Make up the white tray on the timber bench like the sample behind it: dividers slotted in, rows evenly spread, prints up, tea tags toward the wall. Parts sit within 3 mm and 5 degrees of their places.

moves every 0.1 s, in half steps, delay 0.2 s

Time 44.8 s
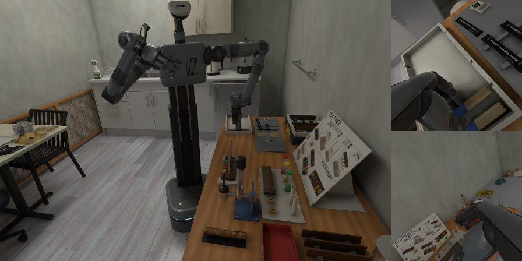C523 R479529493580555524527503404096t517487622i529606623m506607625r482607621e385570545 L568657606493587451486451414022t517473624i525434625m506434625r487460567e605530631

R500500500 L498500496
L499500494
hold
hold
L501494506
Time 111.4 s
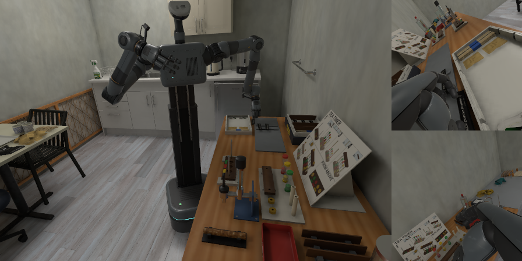C523 R479529493580556524527503404096t517487622i529606623m506607625r482607621e385570544 L604657643500600500505500600025t517482608i527425609m506456575r487459566e601525647

L502520499
L500510500
hold
hold
hold
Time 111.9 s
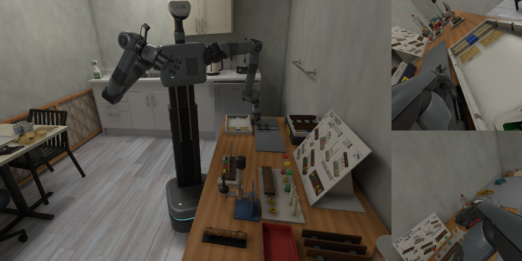C523 R479529493580556524527503404096t517487622i529606623m506607625r482607621e385570544 L604664643500600501506499600025t517482608i527425609m506456575r487459566e600530649

hold
hold
L506498499
L515496500
L522498499500498500500
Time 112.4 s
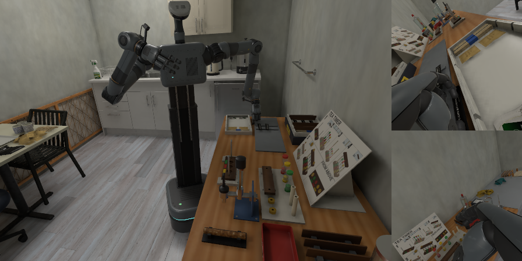C523 R479529493580556524527503404096t517487622i529606623m506607625r482607621e385570544 L604663642500600501506499600025t518482608i527425609m506456575r487459566e600529649

L525500502
L529500503500498500500
L533500506499496498500
L530500504i500500501
L526500504500498500500
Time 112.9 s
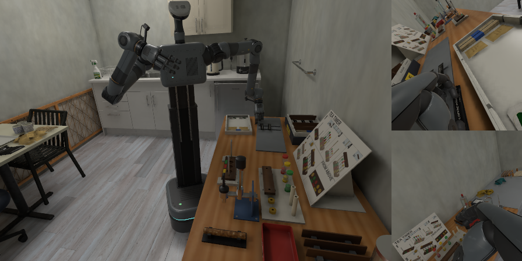C523 R479529493580556524527503404096t517487622i529606623m506607625r482607621e385570544 L612663643500600500504500600025t517482608i527425609m506456575r487459566e600530649

L516500502
L506500499500498500500
hold
L501500502
L501498502
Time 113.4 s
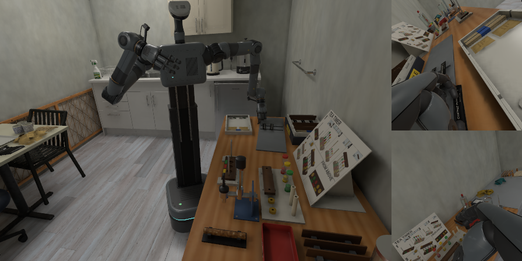C523 R479529493580555524527503404096t517487622i529606623m506607625r482607621e385570544 L615663643500600500503500600025t517482608i527425609m506456575r487459566e600531650

L500496500
L499492498
L500486500i500500499
L500478500
L498476501
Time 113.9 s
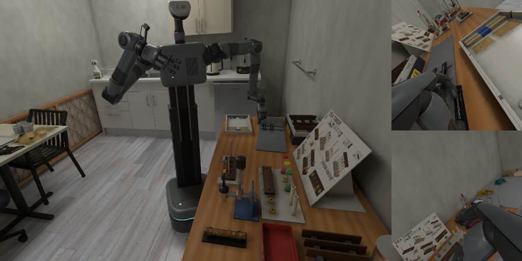C523 R479529493580556524527503404096t517487622i529606623m506607625r482607621e385570544 L615661643500600500503500600025t517482608i527425609m506456575r487459566e600529649

L500484500
hold
L500498500
hold
L500500500500502500500
L506506498500508500500
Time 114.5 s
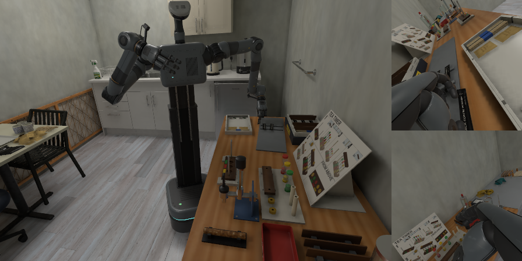C523 R479529493580556524527503404096t517487622i529606623m506607625r482607621e385570544 L615658643500600500503500600025t517482608i527425609m506456575r487459566e601526647

L509512496500514500500
L508516494500516500500
L507520497501514502500
L506518498501510502500
L502514499500504500500
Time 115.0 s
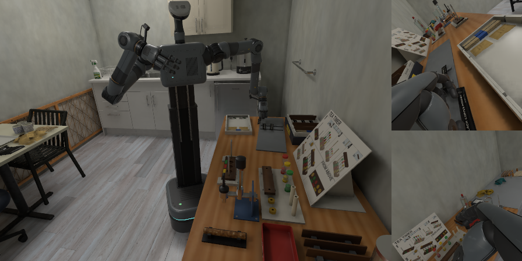C523 R479529493580556524527503404096t517487622i529606623m506607625r482607621e385570544 L617662642500600500515500599025t517482608i527425609m506456575r487459566e600530649

L500508500
hold
hold
hold
hold
L502500499i500500501
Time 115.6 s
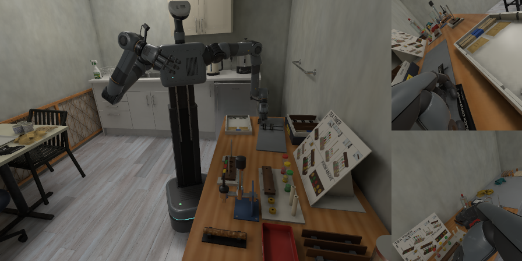C523 R479529493580556524527503404096t517487622i529606623m506607625r482607621e385570544 L617663642500600500516500599025t517482608i527425608m506456575r487459566e600532650

L508500499
L517500499500498500500
L526502500500496500500
L530502500500496500500
L530500500500496500500
L524500501500496500500
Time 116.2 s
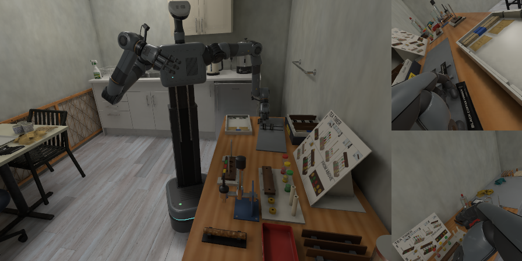C523 R479529493580555524527503404096t517487622i529606623m506607625r482607621e385570544 L621663642500600500514500599025t517482608i527425609m506456575r487459566e600534650

L513500501
L504498500
hold
L500498500
L500498500
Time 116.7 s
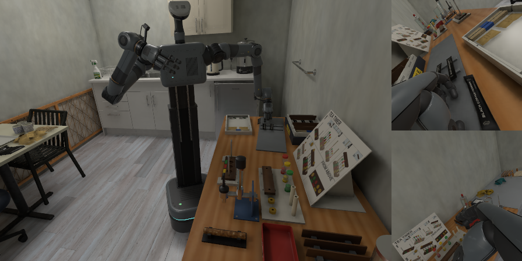C523 R479529493580556524527503404096t517487622i529606623m506607625r482607621e385570544 L625663642500600500512500599025t517482608i527425609m506456575r487459566e600535650

L500496500
L500490500
L500486500
L500480500
L500476500
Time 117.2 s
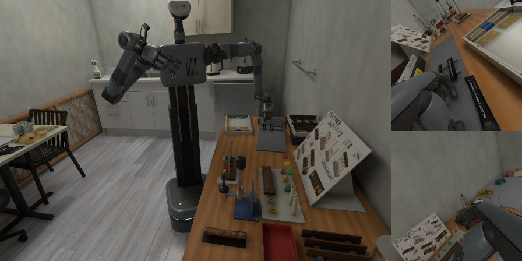C523 R479529493580556524527503404096t517487622i529606623m506607625r482607621e385570544 L625661642500600500512500599025t517482608i527425609m506456575r487459566e600533649

L499482498
hold
hold
hold
L489510500498502496500
